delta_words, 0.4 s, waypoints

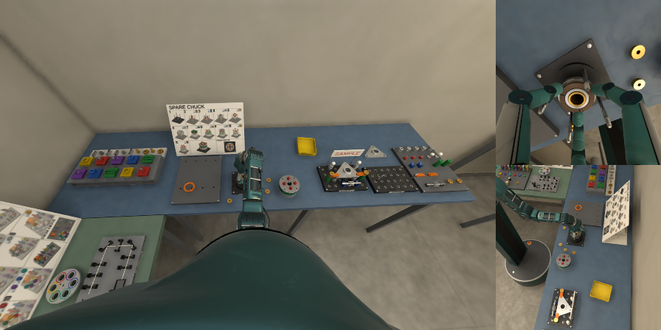R -16 765 476, 0 100 0, 54 0 -84, 53, tips 0 -37 153, 29 17 153, -30 17 153. Base. Head 8 54. Camera 836, 0 81 58, 100 0 0

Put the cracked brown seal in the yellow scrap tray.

R up 11 close 15t500508498i491495497m510494497 B500500500 E500500
